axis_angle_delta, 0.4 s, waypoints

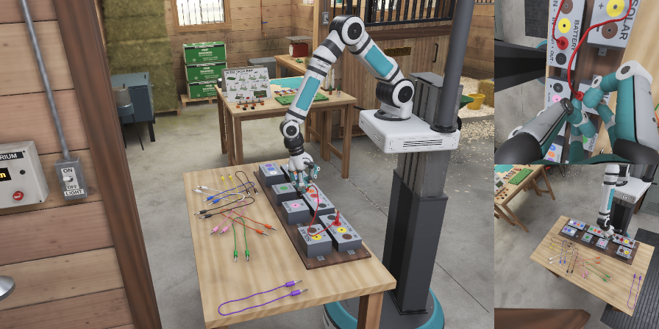R 444 185 175, -27 14 -95, 78 -55 -30, 26, tips 0 28 100, 26 -8 108, 17 11 148, -8 11 146, -26 -9 108. Base. Camera 686 1478 891, 0 -91 -42, -100 3 -5

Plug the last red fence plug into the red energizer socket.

position: -2.8 -7.0 -0.2; rotation: 0.55 0.27 -0.79 28.5; gripper: 1.1; thumb: 0.0 0.0 -0.1; index: 0.1 0.0 0.0; middle: -0.9 -0.1 -0.2; ring: 1.0 -0.2 -0.4; little: 0.0 0.0 0.1
base: 0.0 0.0 0.0
